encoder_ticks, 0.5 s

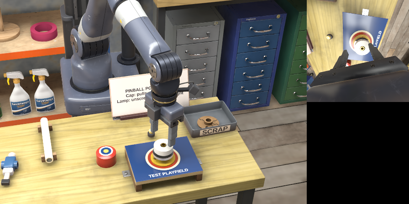R joints -16 38 68 0 74 -100, 555 145 114, 0 0 -100, 90 44 0, 65. Torso joints 416. Camera 1597 -120 1036, -78 18 -60, 21 98 2
1862,2477,2820,2047,2895,912,65,416

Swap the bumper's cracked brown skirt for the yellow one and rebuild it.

1823,2338,3098,2049,2760,804,49,416
